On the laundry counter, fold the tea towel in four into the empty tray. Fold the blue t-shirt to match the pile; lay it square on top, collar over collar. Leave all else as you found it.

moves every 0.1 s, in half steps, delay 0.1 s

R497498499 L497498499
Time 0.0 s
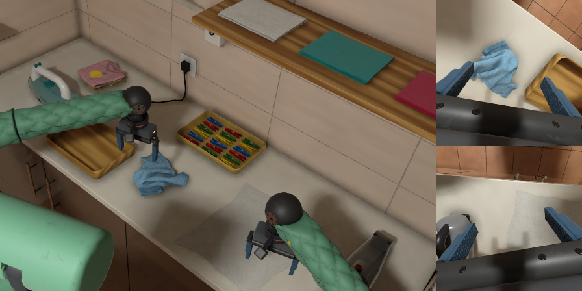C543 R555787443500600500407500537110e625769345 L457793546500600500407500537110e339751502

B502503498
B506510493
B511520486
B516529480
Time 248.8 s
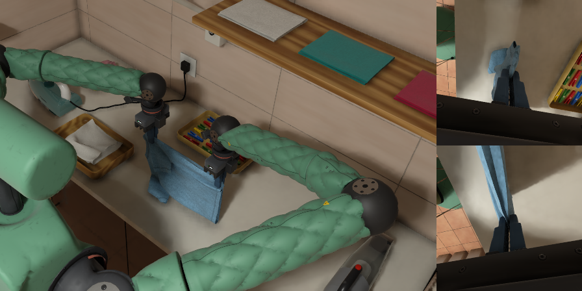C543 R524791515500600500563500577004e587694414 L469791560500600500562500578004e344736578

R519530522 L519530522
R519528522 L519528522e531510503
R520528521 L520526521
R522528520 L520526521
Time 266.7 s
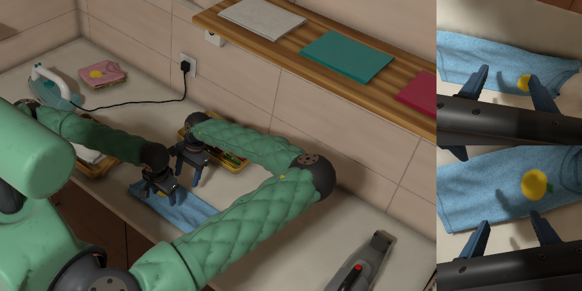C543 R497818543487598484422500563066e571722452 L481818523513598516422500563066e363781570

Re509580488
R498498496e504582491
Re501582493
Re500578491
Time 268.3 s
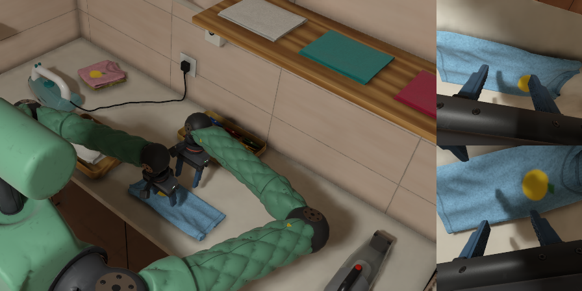C543 R497818543487598484422500563066e573755446 L481818522513598516422500563066e363782569

R516498480 L513498482500502500500 B503502508
R519498476500504500500 L515500478500504500500 B504502509
R521496471 L520496473500506500500 B505503511
R526496468500504500500 L524496469500506500500 B505504513
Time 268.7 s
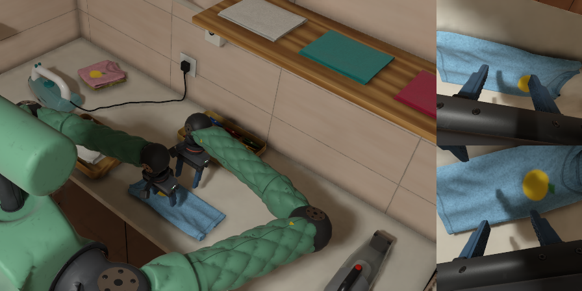C543 R497818543487598484422500563066e576755447 L481818523513598516422500563066e364783570

R528498464500506500500 L525498466500506500500 B506504514
R533498460500508500500 L526498463500506500500e542506498 B507504516
R534498459500508500500 L528498464500506500500e544506497 B507505518
R537496455500508500500 L532498458500508500500e550508496 B507505519
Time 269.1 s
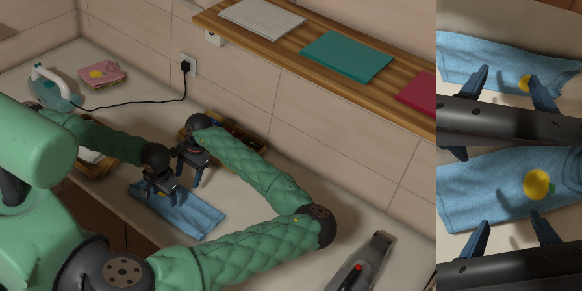C543 R498818543487598484423500563066e579755450 L481818522513598516422500563066e364785571

R536496453500508500500 L531498456500508500500 B508505520
R539496450500508500500 L534496454500508500500 B508506521
R542498448500508500500 L536496453500510500500 B509506522
R541498446500508500500 L535498451502510499500 B509506523
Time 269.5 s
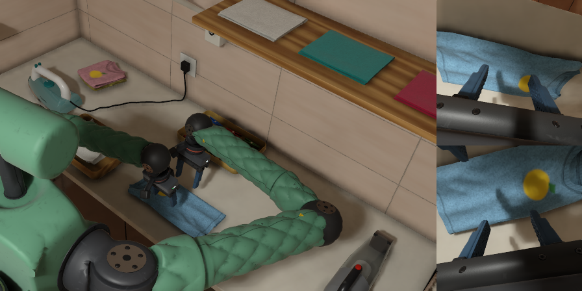C543 R498818542487598484423500563066e584755453 L481818522513598516422500563066e366787571

R543498445500510500500 L537498450502508499500 B509507523
R543498445500510500500 L537496450500508500500 B510507523
R543496445500508500500 L537496450499510498500 B510506524
R543498445498508501500 L539498450499510498500e555504493 B510507524
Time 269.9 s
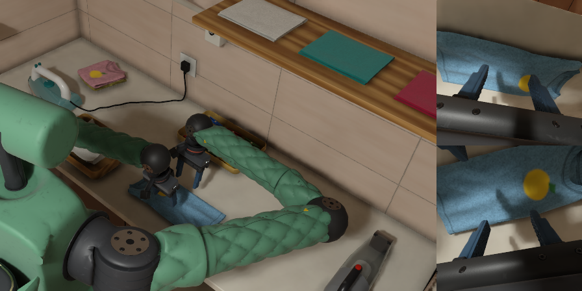C543 R498818542487598485422499563066e587754456 L481818522513598516422500563066e367790571

R543498445498510501500 L536498449500510500500 B509507524
R541496446499510498500e526490443 L533496452500510500500 B509506523
R540496444499510498500 L534498450500510500500 B509506523
R540498449500508500500 L533498452500508500500 B509506522
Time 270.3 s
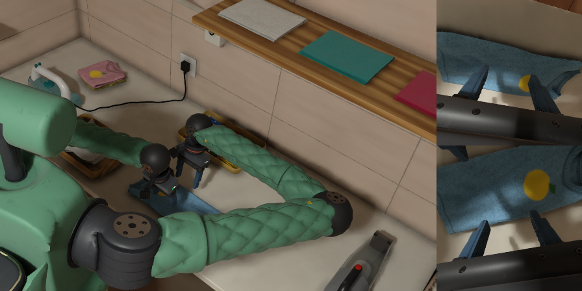C543 R498818542487598484423500563066e590752459 L481818522513598516423500563066e367790572

R540498449500508500500 L534498454500508500500 B509506523
R538496452500508500500 L532496458499508498500 B509506522
R533498455500508500500 L528496460499508498500 B508506520
R532498458499508498500 L526498461500508500500 B507505518
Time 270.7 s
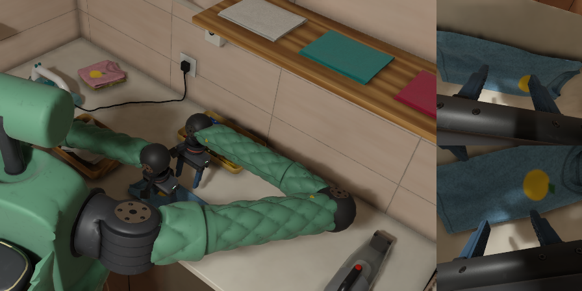C543 R497818543487598485422499563066e592751462 L481818522513598516422500563066e367792572

R532496458499508498500 L526498461500508500500 B507505518
R529496461500506500500 L524496464500506500500 B507504516
R525498466500506500500 L522496470500506500500e534498495 B506504515
R522498470 L520498473e529496498 B505504513
